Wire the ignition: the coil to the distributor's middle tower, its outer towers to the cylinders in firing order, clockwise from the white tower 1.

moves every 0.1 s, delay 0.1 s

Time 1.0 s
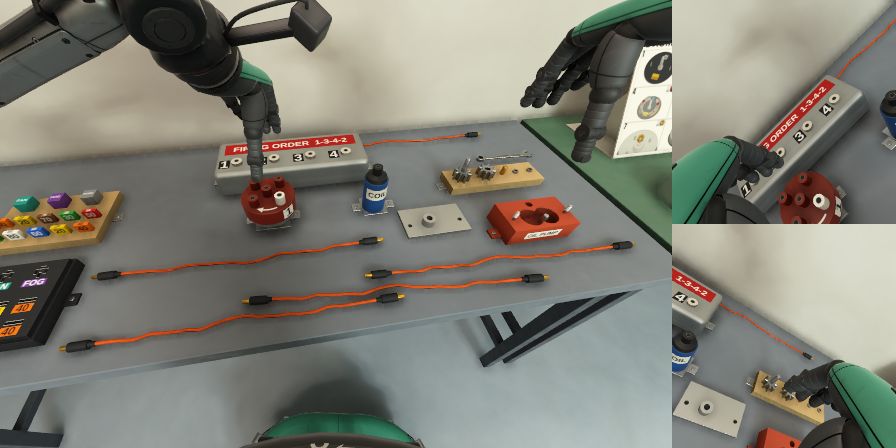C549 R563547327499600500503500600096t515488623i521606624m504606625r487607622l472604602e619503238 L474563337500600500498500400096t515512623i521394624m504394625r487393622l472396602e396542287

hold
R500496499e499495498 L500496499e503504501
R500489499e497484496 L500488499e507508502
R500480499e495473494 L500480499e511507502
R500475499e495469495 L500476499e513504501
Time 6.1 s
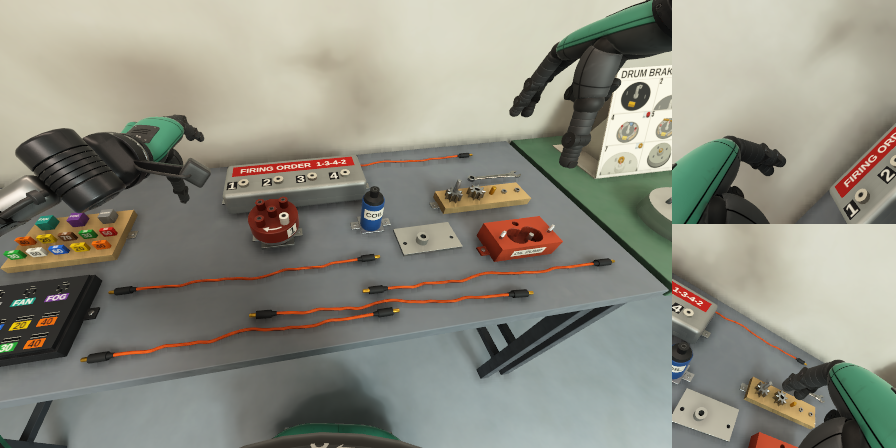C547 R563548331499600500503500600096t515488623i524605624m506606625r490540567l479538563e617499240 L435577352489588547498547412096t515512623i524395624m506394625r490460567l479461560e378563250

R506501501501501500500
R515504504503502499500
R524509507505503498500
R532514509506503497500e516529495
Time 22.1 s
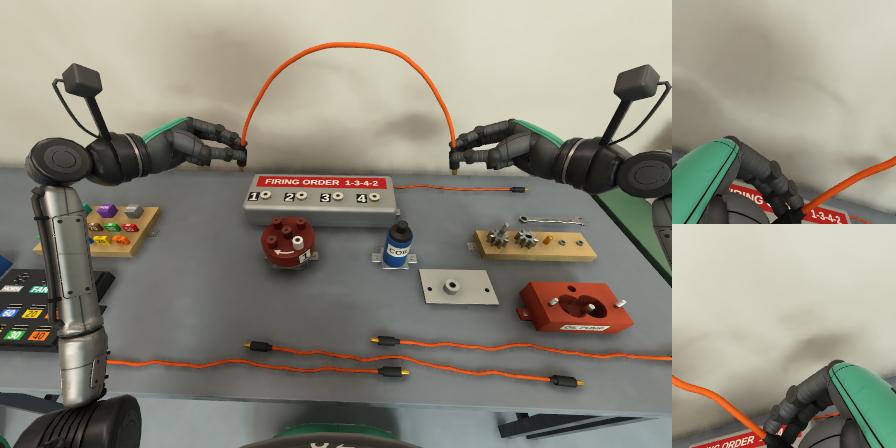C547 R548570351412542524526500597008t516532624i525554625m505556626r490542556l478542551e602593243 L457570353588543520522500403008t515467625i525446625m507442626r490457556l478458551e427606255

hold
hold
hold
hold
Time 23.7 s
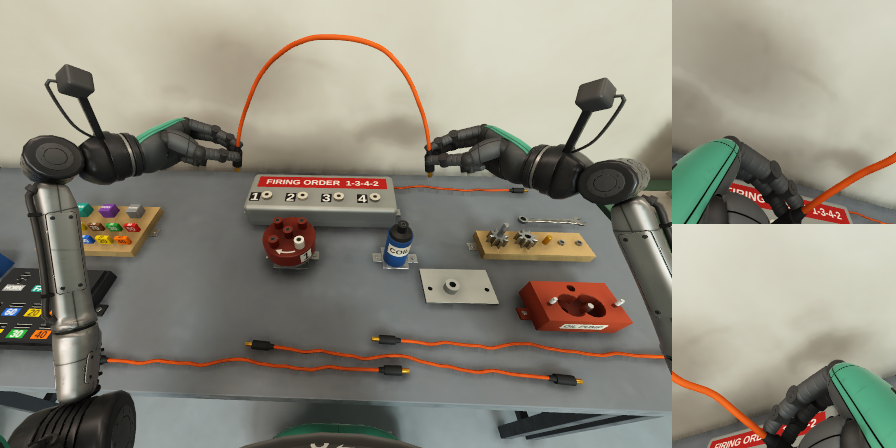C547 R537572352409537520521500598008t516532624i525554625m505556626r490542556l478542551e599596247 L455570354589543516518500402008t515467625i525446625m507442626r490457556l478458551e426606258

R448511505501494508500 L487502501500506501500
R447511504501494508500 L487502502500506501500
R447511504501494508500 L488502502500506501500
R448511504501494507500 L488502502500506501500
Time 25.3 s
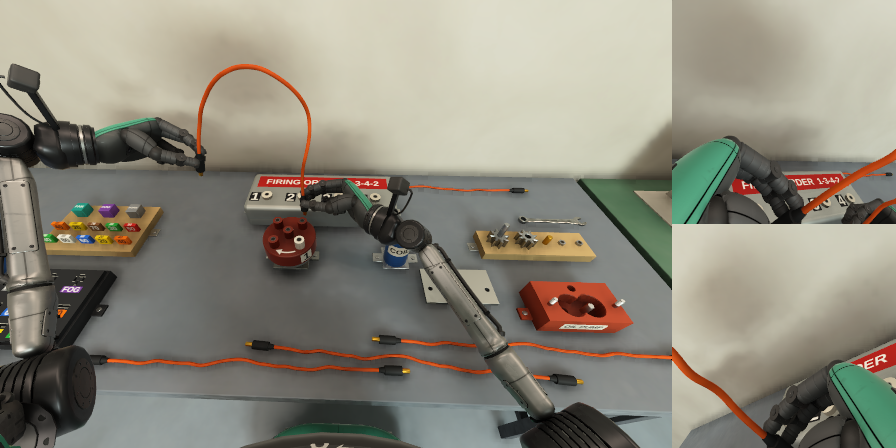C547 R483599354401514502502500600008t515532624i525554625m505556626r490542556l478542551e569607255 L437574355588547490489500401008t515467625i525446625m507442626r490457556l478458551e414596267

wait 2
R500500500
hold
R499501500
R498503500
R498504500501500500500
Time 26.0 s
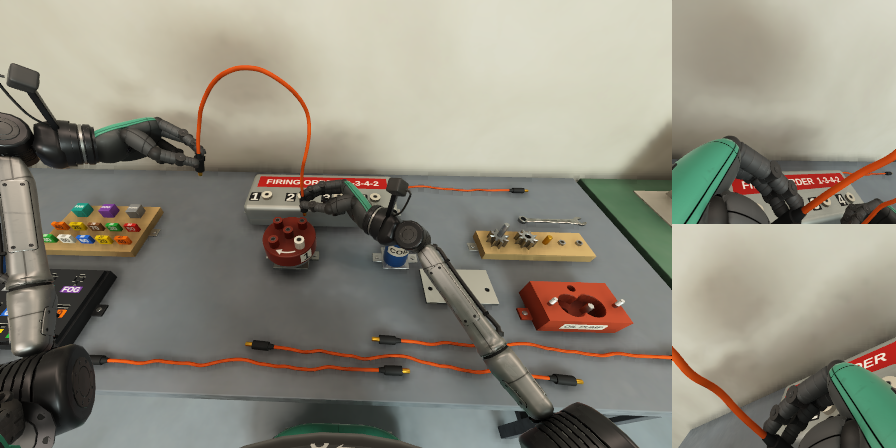C547 R483599355401514502502500600008t515532624i525554625m505556626r490542556l478542551e569607255 L437574355588547490489500401008t515467625i525446625m507442626r490457556l478458551e414596267

R498504500
R497503500501500500500
R497503500501500500500
R497503500
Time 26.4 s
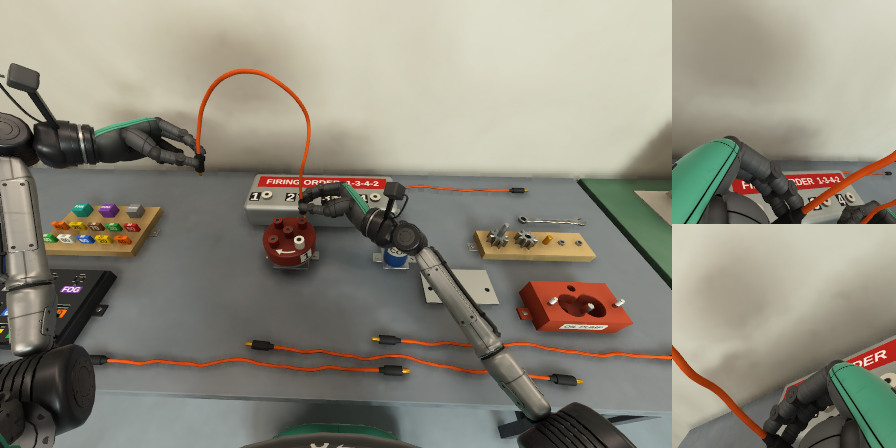C547 R482601355401514502502499600008t515532624i525554625m505556626r490542556l478542551e569607255 L437574355588547490489500401008t515467625i525446625m507442626r490457556l478458551e414596267

R498504500501500500500
R498505500
R499505500
R500505500
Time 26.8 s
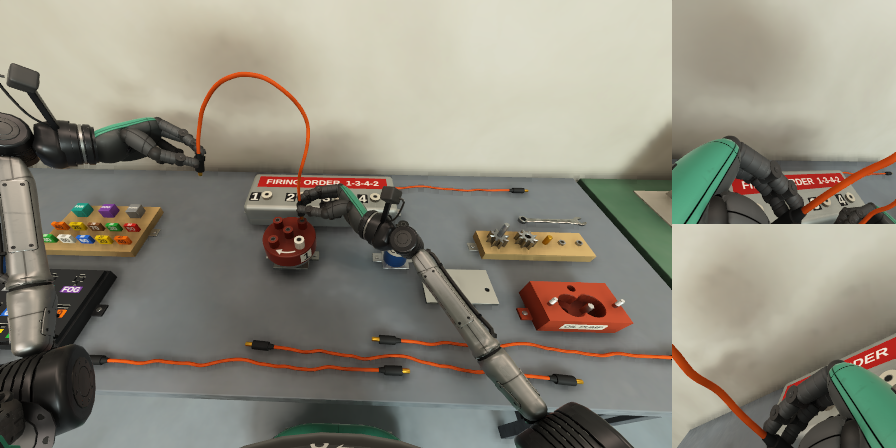C547 R481603355401514502502497600008t515532624i525554625m505556626r490542556l478542551e568607255 L437574355588547490489500401008t515467625i525446625m507442626r490457556l478458551e414596267

R501506500
R500506500
R500506500
R500506500
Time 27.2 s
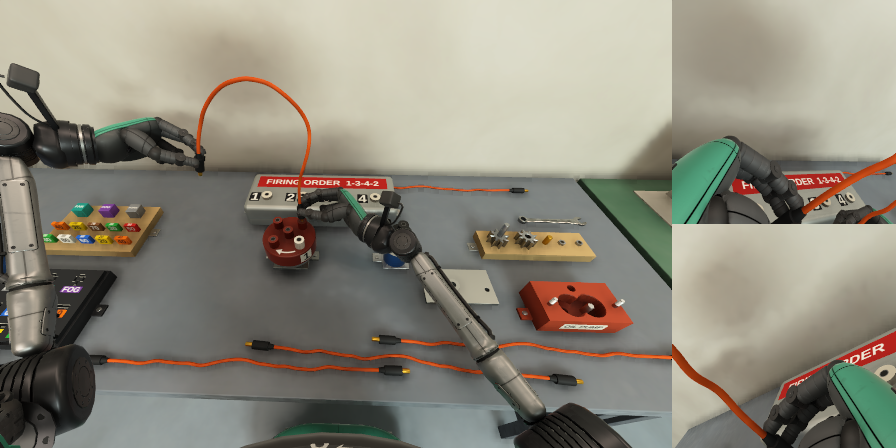C547 R481605355401514502502497600008t516532624i525554625m505556626r490542556l478542551e568607255 L437574355588547490489500401008t515467625i525446625m507442626r490457556l478458551e414596267

R500508500e504499502
R500509500e507498503
R500511500e507498503
R500510499e503499501
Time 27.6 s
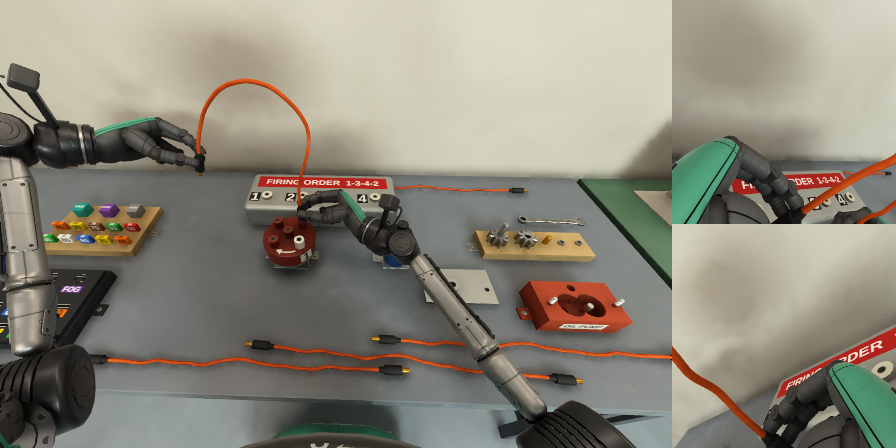C547 R481607355401513503502497600008t516532624i525554626m505556626r490542556l478542551e569607256 L437574355588547490489500401008t515467625i525446625m507442626r490457556l478458551e414596268

R500499500500500500500e499500499
hold
hold
hold
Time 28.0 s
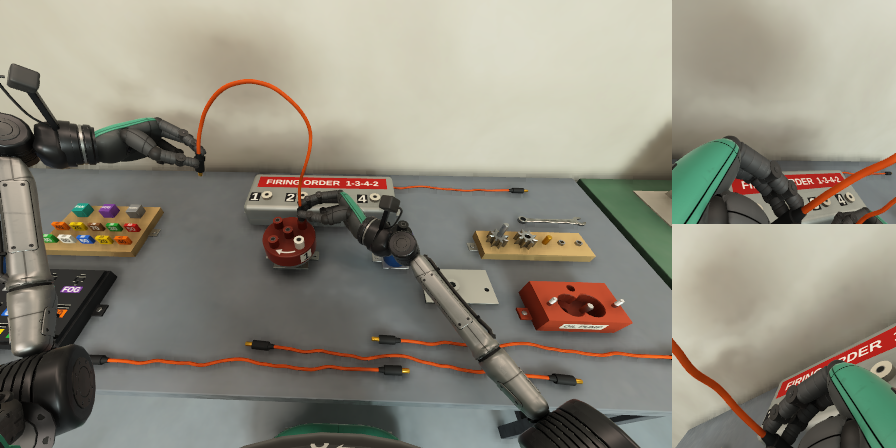C547 R481607355401513503502497600008t517532624i526554626m505556625r490542556l478542551e569607256 L437574355588547490489500401008t515467625i525446625m507442626r490457556l478458551e414596267

hold
hold
R500500499t502532486i494484493m500484492r500501500
R500500499501499499500t504541479i493479490m500479488
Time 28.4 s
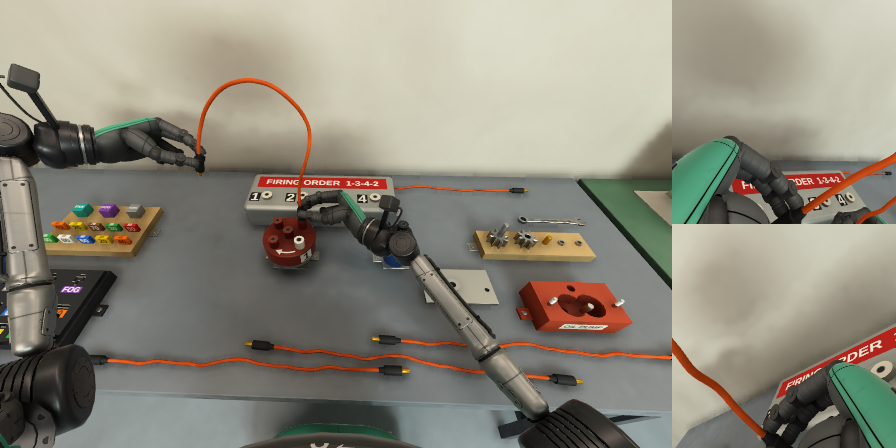C547 R481607355401513503502497600008t517532624i525554626m505556625r490542556l478542551e569607256 L437574355588547490489500401008t515467625i525446625m507442626r490457556l478458551e414596267

R500501499502499499500t505542477i495477488m501478487
R500502498503500500500
R500502498t505542477i494476488m499477487
R499503499502500500500
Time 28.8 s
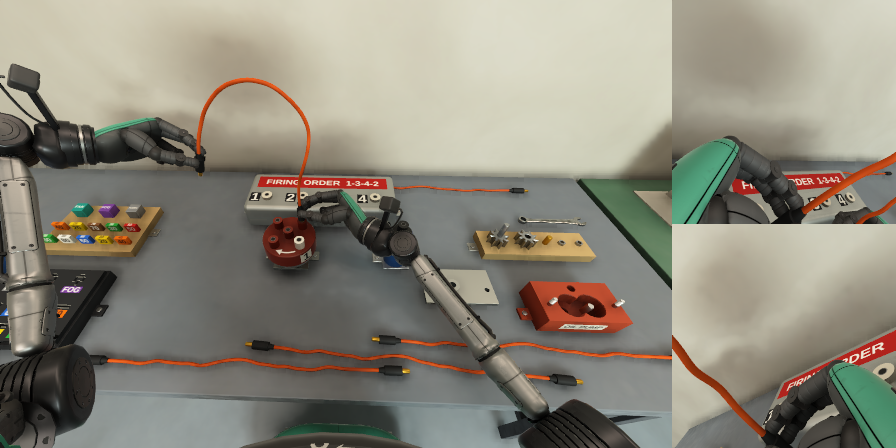C547 R481607355401514502502494600007t517533624i524555626m507556626r490543556l478542551e569607255 L437574355588547490489500401008t515467625i525446625m507442626r490457556l478458551e414596267

R499505499
R499507499502500500500t504543476i493476488m497476486
R499509498503500500500
R499511498503500499500e497502497
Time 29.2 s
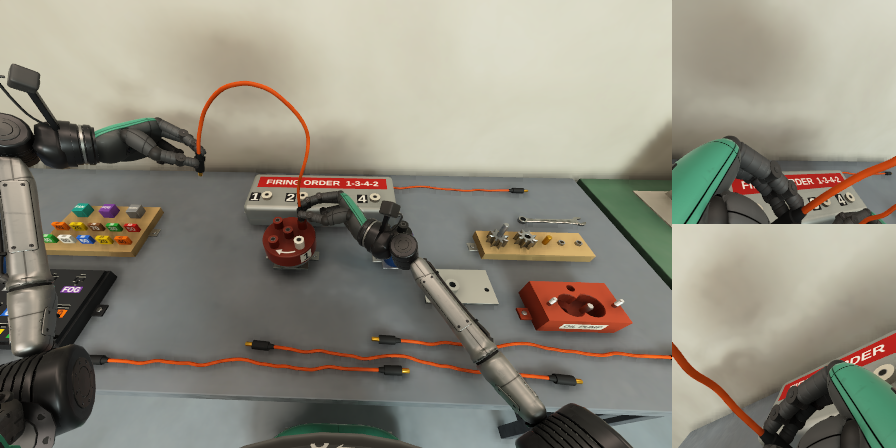C547 R481607355401513503502491600007t518534624i525555626m507556626r490543556l478542551e568607255 L437574355588547490489500401008t515467625i525446625m507442626r490457556l478458551e414596267

R499512498503500499500e500501498
R499513498503500499500e499502498
R499515498503500498500e496502496
R499516498503499498500e494503495
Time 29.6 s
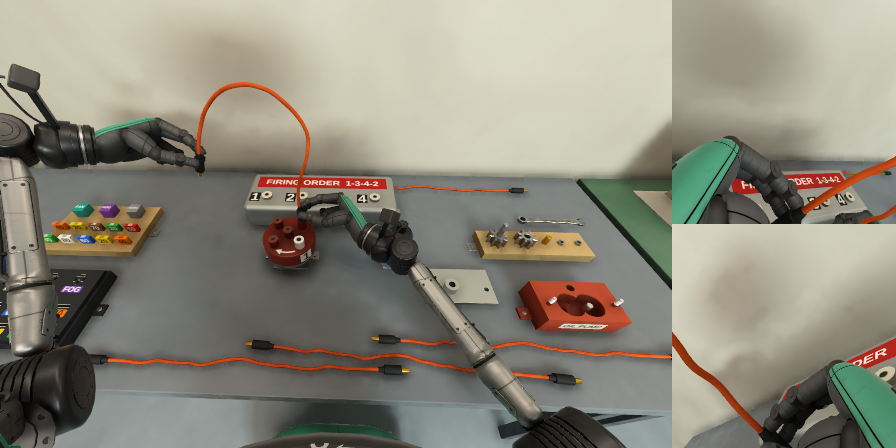C547 R481608355401512504503486599007t520535624i525556627m507557627r490543556l478542551e567608254 L437574355588547490489500401008t515467625i525446625m507442626r490457556l478458551e413596268

R499515498502499498500
R499517497501500498500
R499519497501500498500t501542477i492472487
R498520497
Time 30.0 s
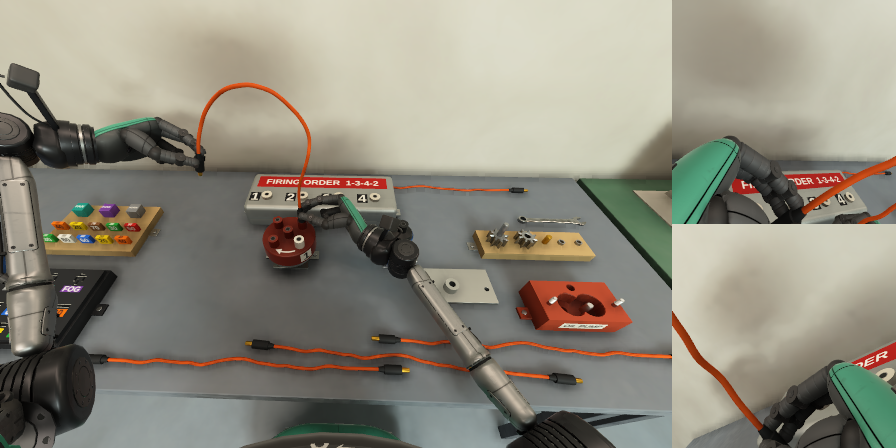C547 R481609355401512505503481598006t522536624i526558627m508557627r490543556l478542551e564608253 L437574355588547490489500401008t515467625i525446625m507442626r490457556l478458551e413596268

R498522498
R498524498i491469486m496473484
R498525498
R499501503499500500500
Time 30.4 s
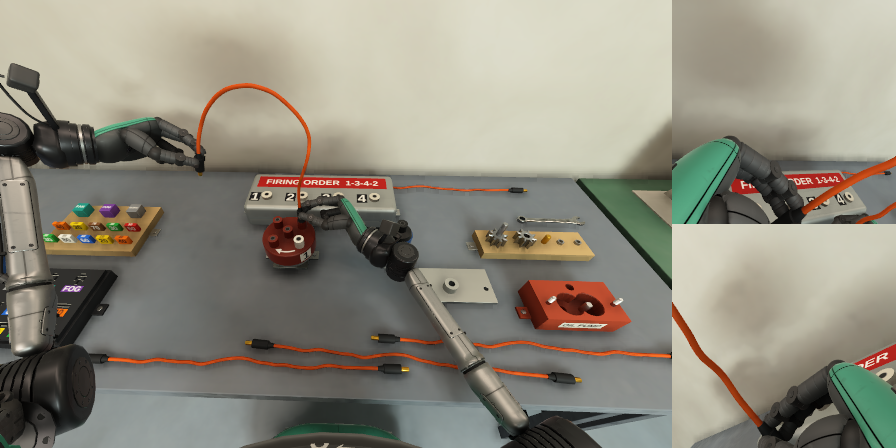C547 R481610355401510505503478598006t524539624i527560628m508558627r490543556l478542551e562609253 L437574355588547491489501401008t515467625i525446625m507442626r490457556l478458551e413596268

hold
hold
Rt500543475i491470486m497474485
hold
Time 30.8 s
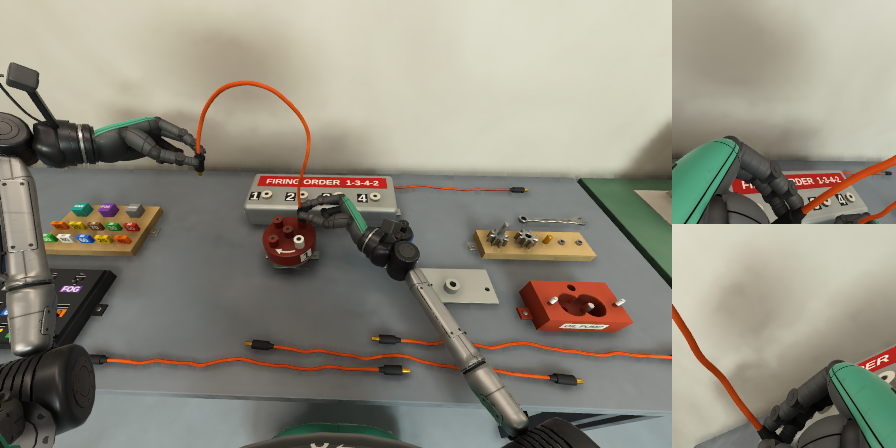C547 R481609355401509505503478598005t522536625i526557627m507555627r490543556l478542551e562609252 L437574355588547490489500401008t515467625i525446625m507442626r490457556l478458551e413596267

hold
hold
hold
hold
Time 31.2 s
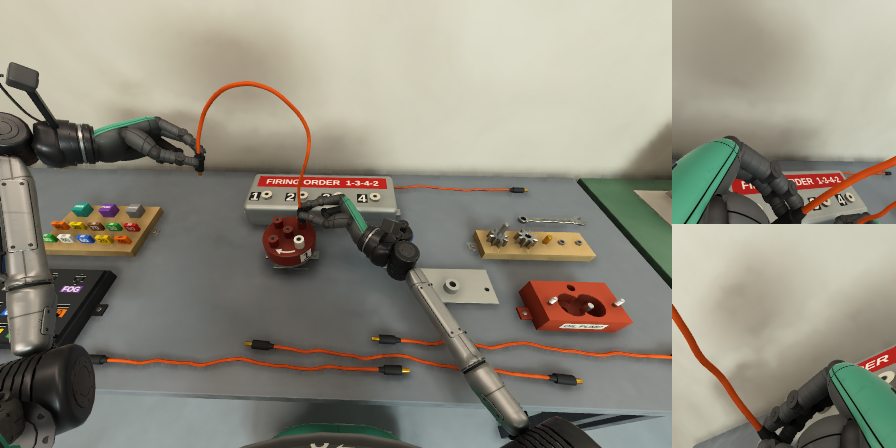C547 R481609355401510506503478598005t522536625i526557627m507555627r490543556l478542551e562609252 L437574355588547490489500401008t515467625i525446625m507442626r490457556l478458551e413596268

R500500500500500500500
hold
hold
Rt499539480i492474488m497477486
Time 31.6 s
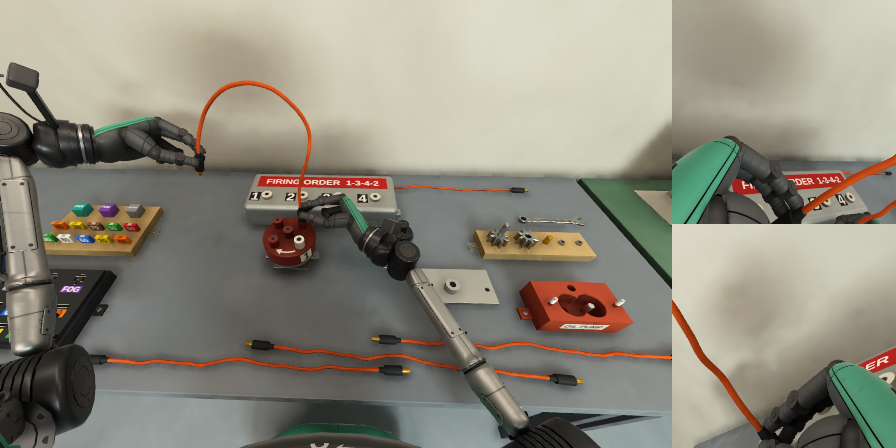C547 R481609355401510506503478597005t522535625i526556627m507554627r490543556l478542551e562609252 L437574355588547490489500401008t515467625i525446625m507442626r490457556l478458551e414596267

R500500500500500500500t498534484i493476490m498480489
Rt497530487i494479491m498482490r500500501l501500501
Rt496525491i495481493m498485492r500499502l501499502
Rt496520494i498484495m499487494r500499502
Rt496514496i499487496m501490496r500499503l500499502
Rt495513496i496490497m502493497r500499503l500499503
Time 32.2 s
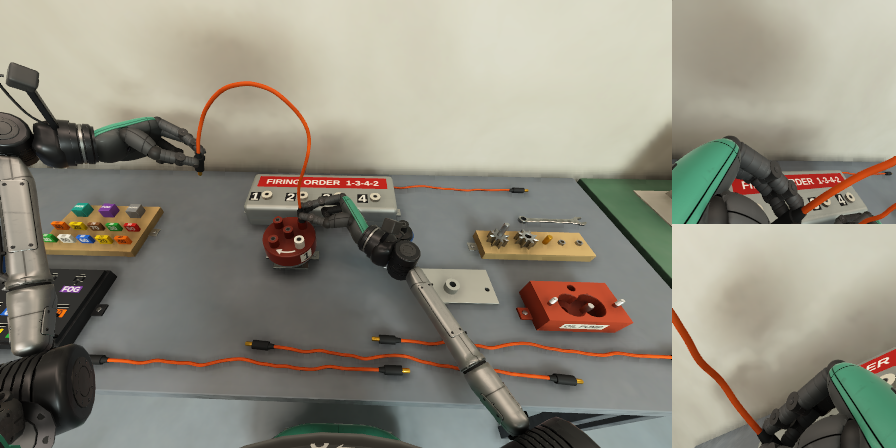C547 R482608355401510506503478597006t520533626i526554627m504553627r490542558l479541553e562609252 L437574355588547490489500401008t515467625i525446625m507442626r490457556l478458551e414596267

Rt495514496r500499503
L500500500
R498503499t495511497i498495498m500497497r500500502l501500502 L503501503500500499500
R498505499t495503498i499504499m500505498r500500502e502500501 L508503506500500498500
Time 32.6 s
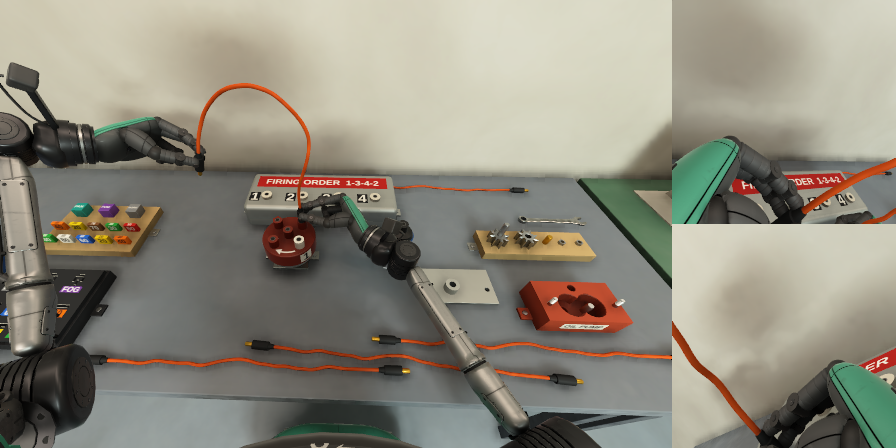C547 R482608355401510506503478597007t521531626i525554627m506553627r490541562l478540556e562609252 L437574355588547490489500401008t515467625i525446625m507442626r490457556l478458551e414596267

R498505500t494497498i499509499m500512499r500499503l500500502e502500502 L515506512499500495500
R501504501501500501500t494496499i499510498m500511499r500500502l500500502e500500501 L522509518499500493500
R506500503t496495499i499509498m500508499r500500502e500500499 L528511524499500491500
R512495502502501502500t499498500i499505499m500503500e503500498 L532512526499499490500
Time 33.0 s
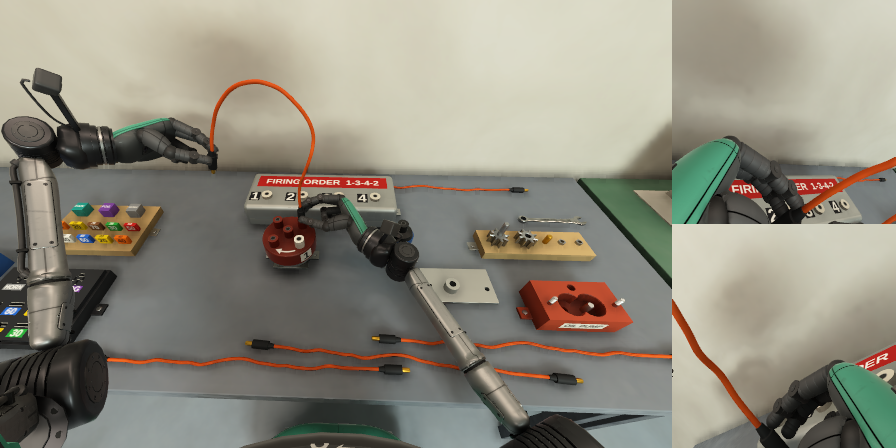C547 R481610355401509505503478597018t516530624i524563626m506563626r490540565l479540558e562609252 L443576360590541490489500401008t515467625i525446625m507442626r490457556l478458551e417597270

R519486500i500501500l500499501e512499497 L533512526499499490500
R527477499e522497496 L533513525499499490500
R537467501499500497500i500498500m500499500e540491502 L534513526499499490500
R542464502498499493500i500499500e556483507 L534514526498499491500e512496511
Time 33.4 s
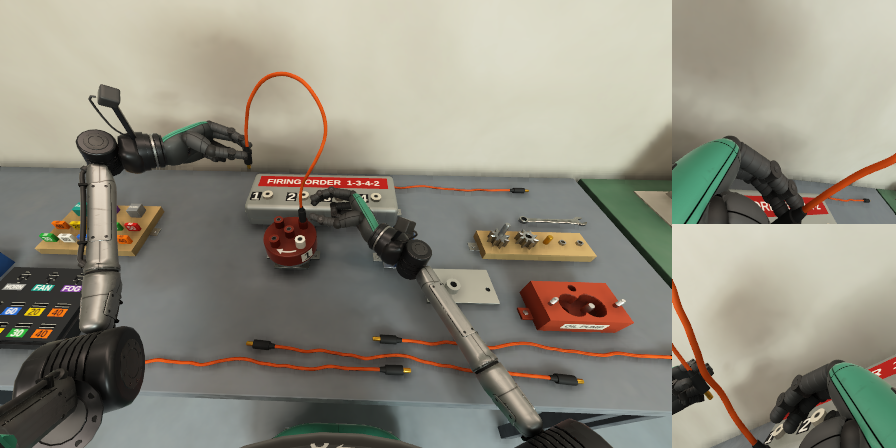C547 R488605355400507507505476597024t514528624i524567625m506566625r490540566l478539560e567609252 L456580370595528490489501401008t515467625i525446625m507442626r490457556l478458551e427597275

R551464505497499488500e569470514 L530514523499499492500e502495509
R558469508495499484500e570459515 L524517518499499493500e501495506
R562474510494500480500 L519521511500499495500e502498503
R564477511493500479500 L515524505e501501500
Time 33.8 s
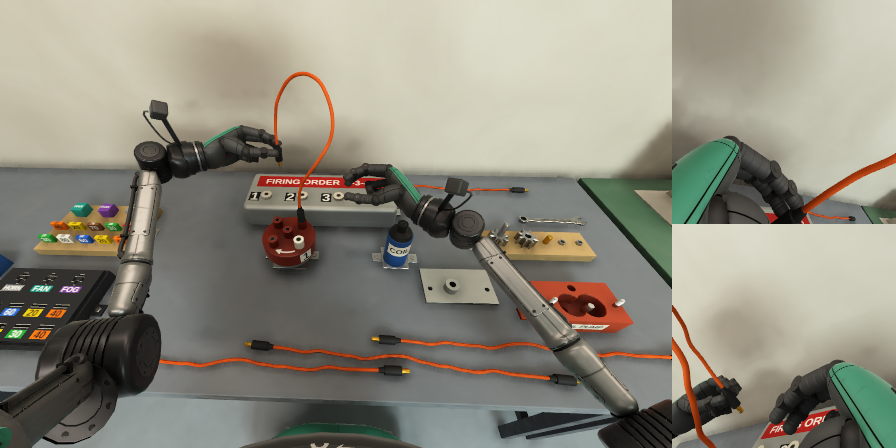C547 R508593357403523505501480598023t515528624i524566625m506566625r490540566l478539560e592598256 L468586379598516489489500401008t515467625i525446625m507442626r490457556l478458551e430595278

R566479511493499478500 L511527501e500503497
R566480512493499478500 L509527499e500503497
R561481511493499479500 L508526499e499502497
R554483510494500481500 L507523499e500502498
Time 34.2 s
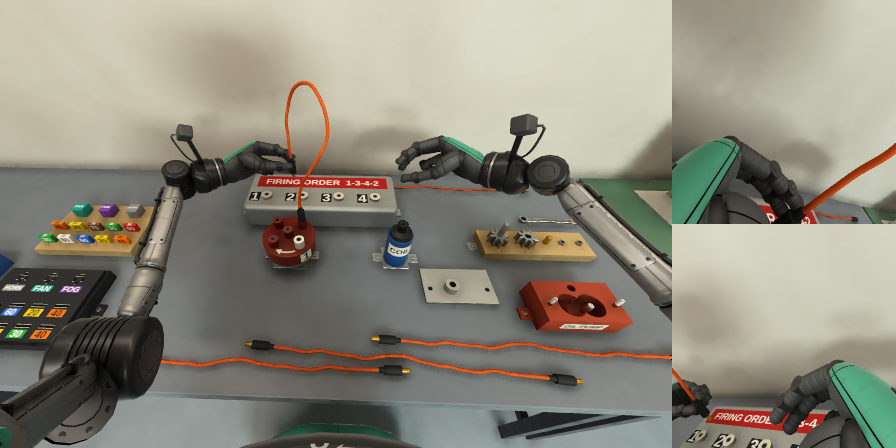C547 R535586362414551502496490599023t515528624i524566625m506566625r490540566l478539560e609580260 L473596381598514490490500401008t515467625i525446625m507442626r490457556l478458551e430595278

R541487507496500486500 L505517499
R527492505497500491500 L504511499
R513496502498499495500 L502505500
hold
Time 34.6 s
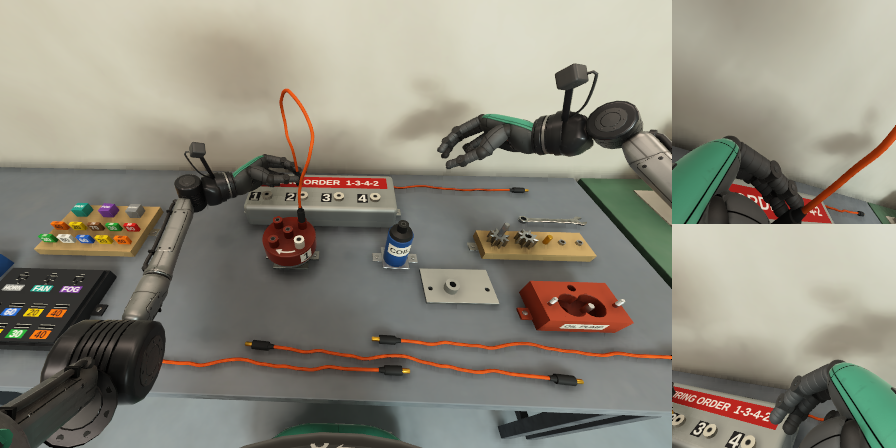C547 R553581366426567498494497600023t515528624i524566625m506566625r490540566l478539560e614570263 L475603381598514490490500401008t515467625i525446625m507442626r490457556l478458551e431596278

L499499500
hold
hold
hold
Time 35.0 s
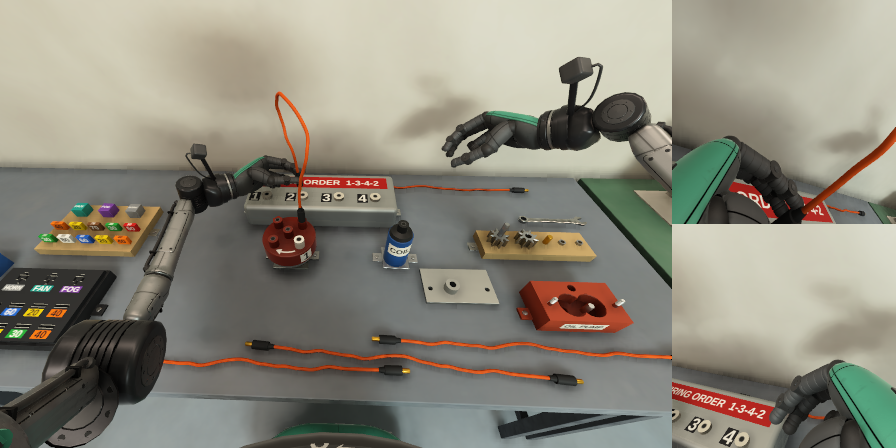C547 R554581366428569497494498600023t515528624i524566625m506566625r490540566l478539560e614570264 L475604381598514490490500401008t515467625i525446625m507442626r490457556l478458551e431596278

hold
R500500500
L500500500499500500500
L502501500499500502500
L503502500498500504500
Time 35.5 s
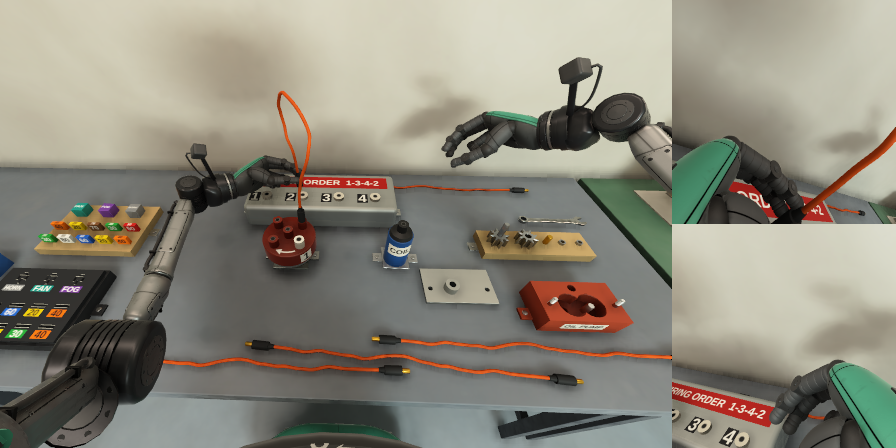C547 R554581366428569497494498600023t515528624i524566625m506566625r490540566l478539560e614570264 L475604381598514490490500401008t515467625i525446625m507442626r490457556l478458551e431596278

L504502500498500506500
L504503500498500506500
L504503500499500506500
L503503501499500505500
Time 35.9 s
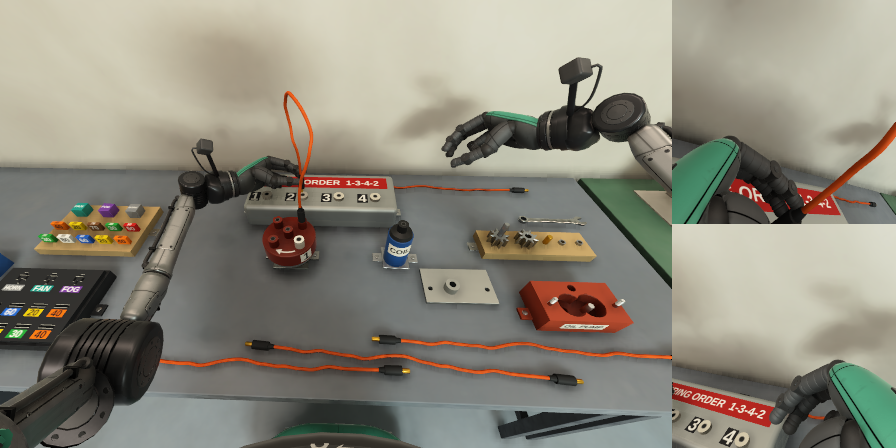C547 R554581366428569497494498600023t515528624i524566625m506566625r490540566l478539560e614570264 L477605381597521489490496401008t515467625i525446625m507442626r490457556l478458551e430596278

L502504500
L500505500
L500506499
L500505500
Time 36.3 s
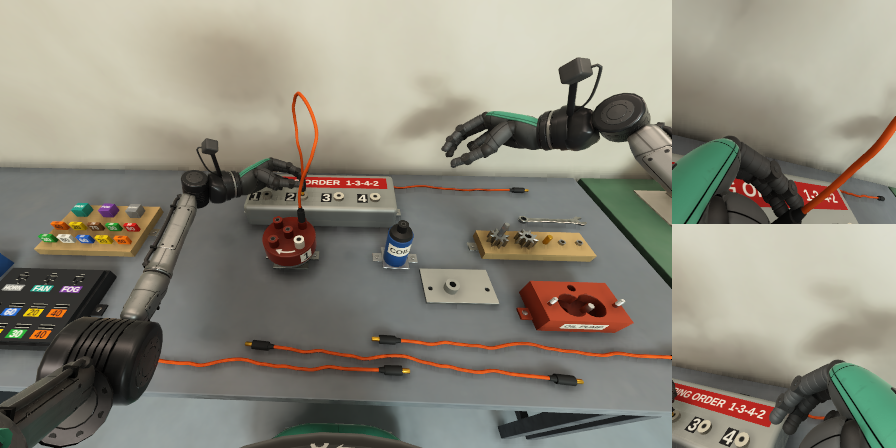C547 R554581366428569497494498600023t515528624i524566625m506566625r490540566l478539560e614570264 L478607381596525489490495401008t515467625i525446625m507442626r490457556l478458551e430595278

L500505500
L500505500
L500507499
L500508499
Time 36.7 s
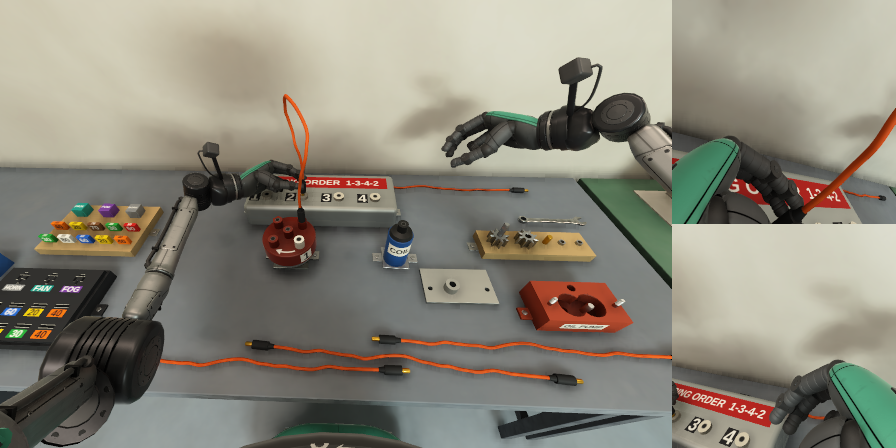C547 R554581366428569497494498600023t515528624i524566625m506566625r490540566l478539560e614570264 L478609381596525489490496401008t515467625i525445625m507442626r490457556l478458551e430595278

L500510499499500501500
L500511499
L501510499
L500500500500500500500
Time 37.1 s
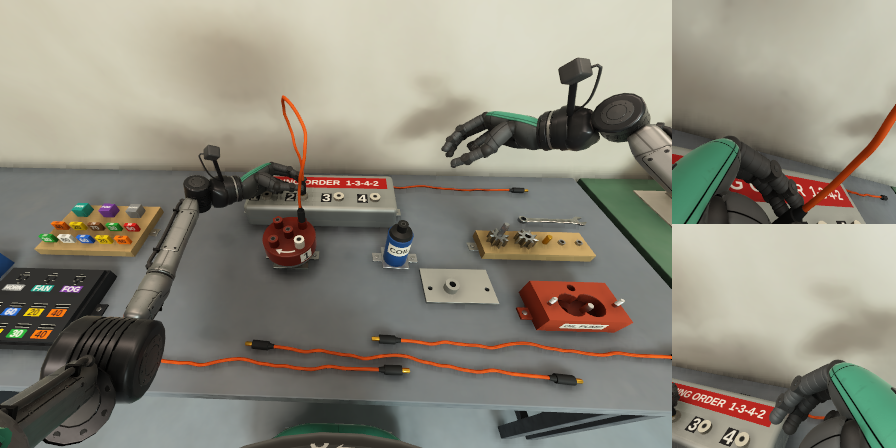C547 R554581366428569497494498600023t515528624i524566625m506566625r490540566l478539560e614570264 L477610381596524490490496401008t516466625i525445626m508442626r490457556l478458551e430595279

hold
hold
hold
hold
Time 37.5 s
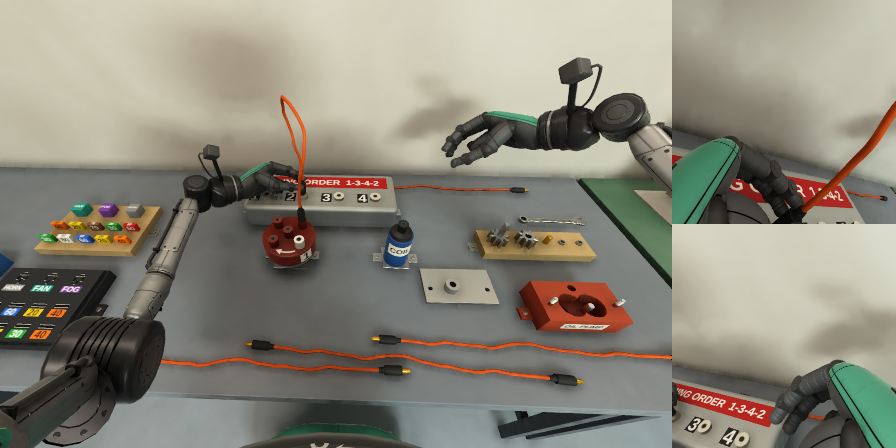C547 R554581366428569497494498600023t515528624i524566625m506566625r490540566l478539560e614570264 L477610381596524490490496401008t515466625i525445626m507442626r490457556l478458551e430595278

hold
hold
L501500499499500501500
Lt502481493i497508497m498509496r500501502l500501501
Lt500494498i499498499m499500498r500501504l501502505
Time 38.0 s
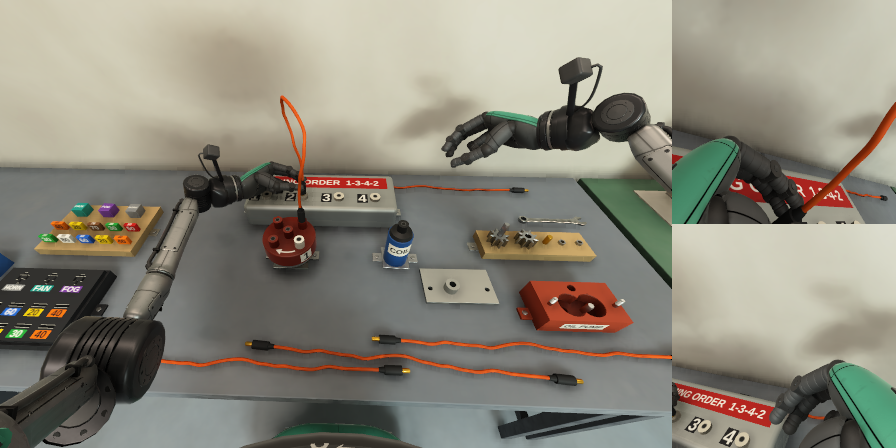C547 R554581366428569497494498600023t515528624i524566625m506566625r490540566l478539560e614570264 L477610381596525490490495401008t515466625i525445625m507442626r490457556l478458551e430595278

Lt500503500i500492500m499495500r500502508l500501505
Lt500504500i500492500r500501505l500501504
Lt500505500i499494500m500497500
Lt500502500i499498500r500500502l500500502
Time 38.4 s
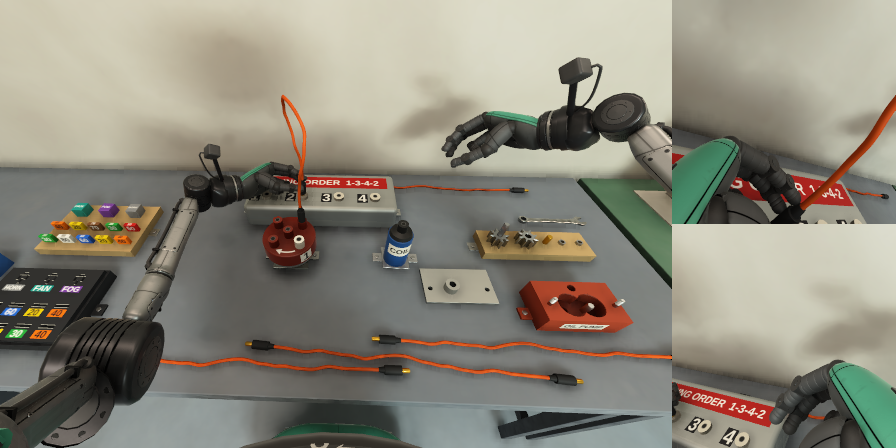C547 R554581366428569497494498600023t515528624i524566625m506566625r490540566l478539560e614570264 L478610381596525489490495401016t515468624i524438625m506437626r490459563l478460556e430596278

Ll501500502
Li500501500r500500502l501500503
L500500500500500501500m500501500r500500502l501501503
L500499500501500503500r500501501l500501503
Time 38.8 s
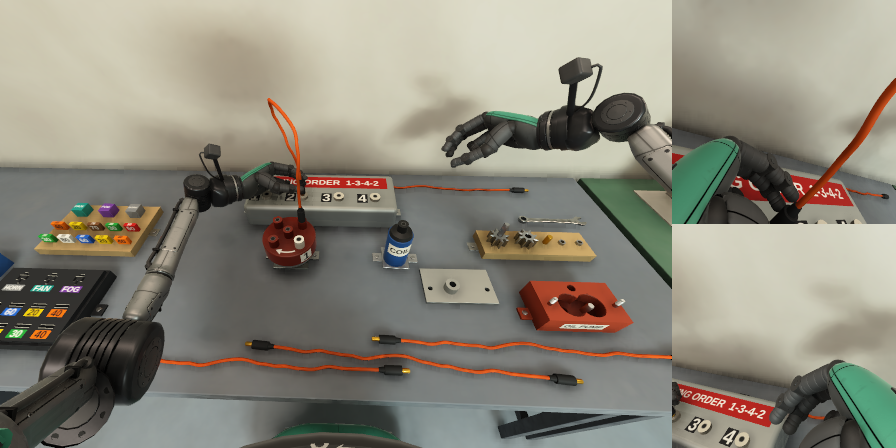C547 R554581366428569497494498600023t515528624i524566625m506566625r490540566l478539560e614570264 L478610381596525489491495401020t515470624i523436625m506436625r490459565l479460558e430596278

L500498500502501508500
L501496500502501515500
L502493499503501522500l500500499
L502492499504501527500
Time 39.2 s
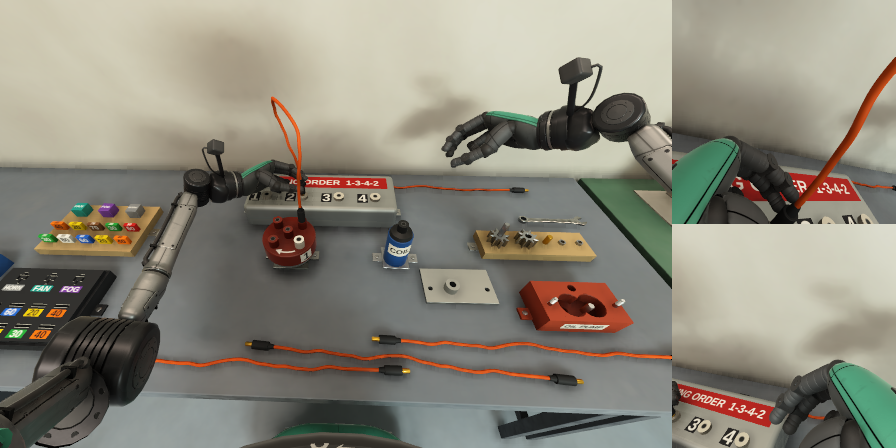C547 R554581366428569497494498600023t515528624i524566625m506566625r490540566l478539560e614570264 L478610381593536489490495401019t515470624i523436625m506437625r490460566l479461561e428595278

L502492499505501530500
L503492499505501531500
L504492499505501531500
L505493499505501531500
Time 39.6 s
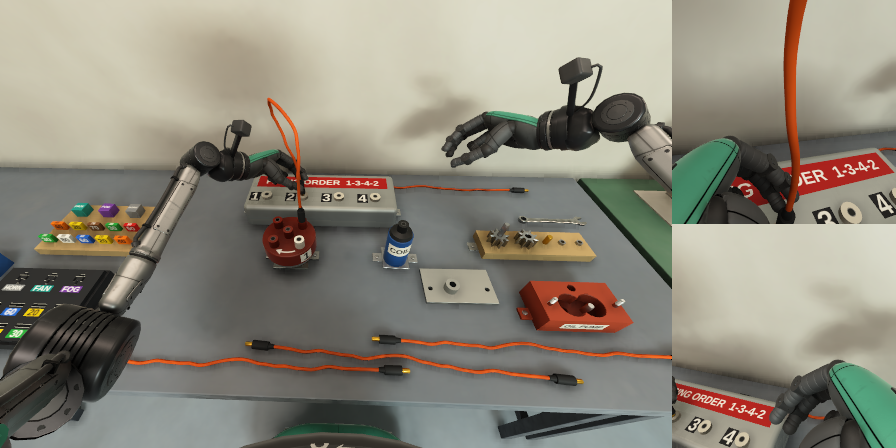C547 R554581366428569497494498600023t515528624i524566625m506566625r490540566l478539560e614570264 L478608381571570491491497400019t515470624i523436625m506437625r490460566l479461560e422591280

L504494499504500529500
L504495499504500525500
L503496499503501518500
L502497499502501512500
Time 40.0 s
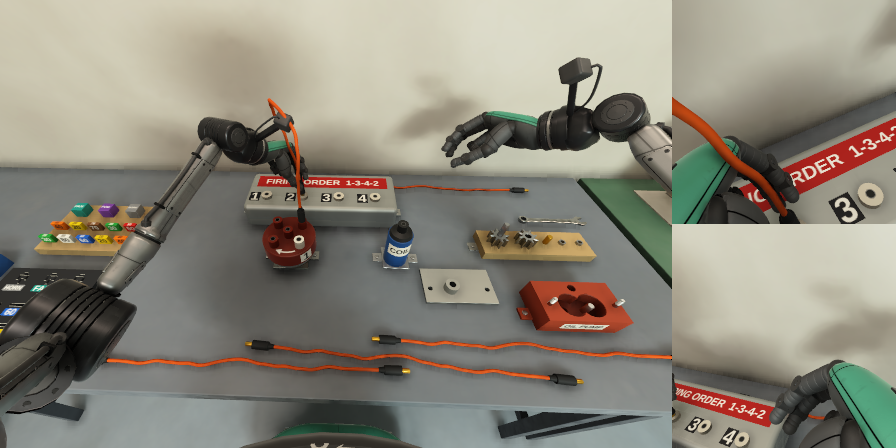C547 R554581366428569497494498600023t515528624i524566625m506566625r490540566l478539560e614570264 L478607380538592496491499400019t515470624i523436625m506437625r490460566l479461560e421586284

hold
L500499500500500502500
hold
hold
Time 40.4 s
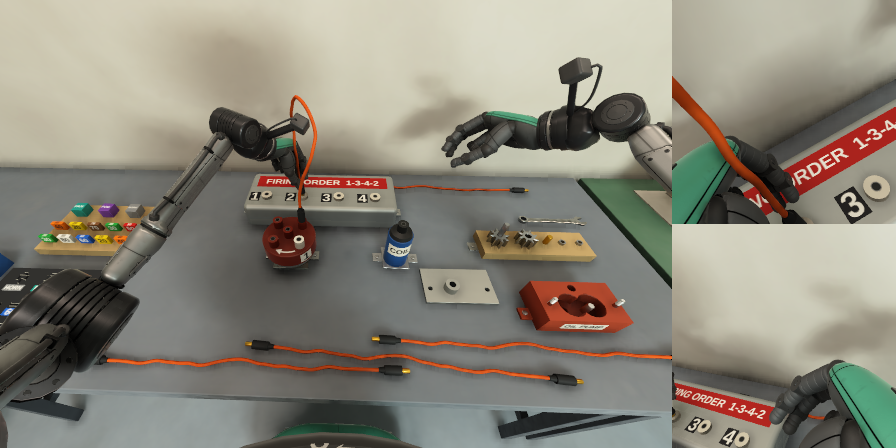C547 R554581366428569497494498600023t515528624i524566625m506566625r490540566l478539560e614570264 L478607380528596497490500400019t515470624i523436625m506437625r490460566l479461560e422585286

Lt500499500m500501500
L498501499t500495500i500505500m500505500
L497502499t500495500m500505500
L497502500t500495500i500505500m500504500
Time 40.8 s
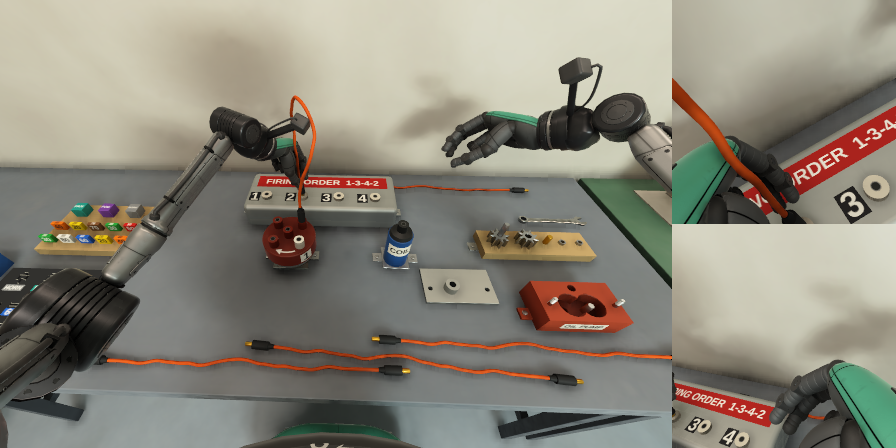C547 R554581366428569497494498600023t515528624i524566625m506566625r490540566l478539560e614570264 L478607380528596497490500400016t515469624i524438625m506438626r490460566l479461560e422585286

L498501500t501494498i500502499m500503498l500500499
Lr500499498l500500498
Lt500493498i500503499m500505498r500500497l501500497
Lt499495499r500500497
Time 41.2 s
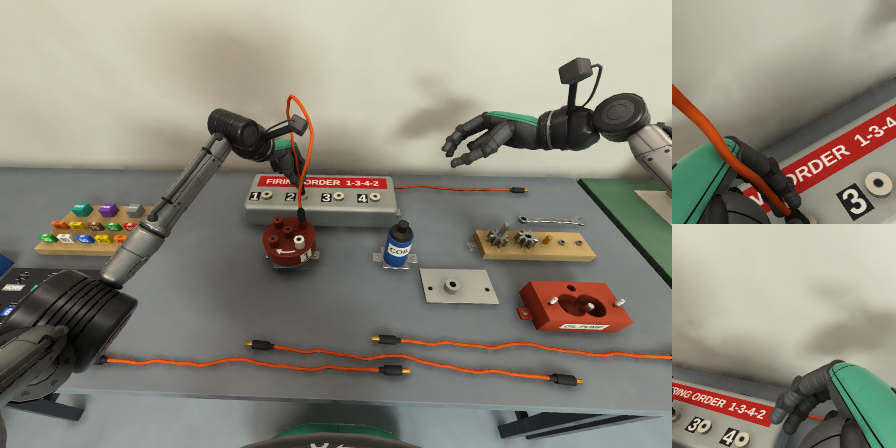C547 R554581366428569497494498600023t515528624i524566625m506566625r490540566l478539560e614570264 L477607380528596497490500400007t516463624i523442625m507441625r490460565l479461559e422585286

Lr500499498l500499498
Lt499495499
Lt500493498m499506498r499499498l500499498
Li499502500
L501501500t500492497i499503499r500499497l500499498
L502501500m500507497l500499498
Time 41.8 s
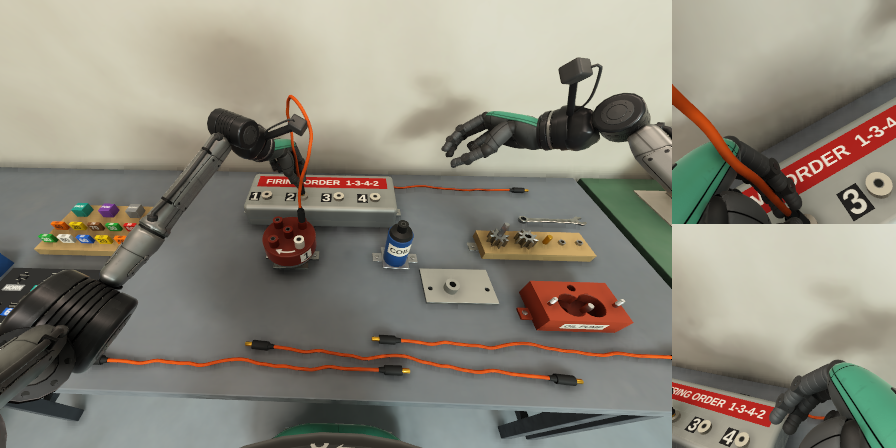C547 R554581366428569497494498600023t515528624i524566625m506566625r490540566l478539560e614570264 L477607380528596497490500400005t516463624i524444625m506442625r490459561l479460555e422585286

L503503499t500493498m500505498r500499497l500499498
L502505499m500506498l500499498
L501507499r500499498l500499498
L501509499t499492498
